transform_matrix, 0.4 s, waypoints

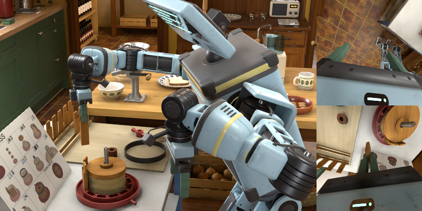R 532 -208 245, 1 0 -100, -17 98 0, 7. L 306 411 310, 0 0 -100, 0 -100 0, 110. Base. Camera 546 1473 944, -16 -92 -37, -98 17 0
right matrix: -0.985 -0.174 0.006 0.532 -0.174 0.985 0.003 -0.208 -0.007 0.002 -1.000 0.245; gripper: 0.007
left matrix: 1.000 0.000 -0.003 0.306 0.000 -1.000 0.000 0.411 -0.003 0.000 -1.000 0.310; gripper: 0.110
base: 0.000 0.000 0.000

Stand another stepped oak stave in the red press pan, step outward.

right matrix: -0.786 -0.619 0.004 0.518 -0.619 0.786 0.007 -0.140 -0.007 0.003 -1.000 0.250; gripper: 0.000
left matrix: 1.000 0.000 -0.003 0.306 0.000 -1.000 -0.001 0.411 -0.003 0.001 -1.000 0.310
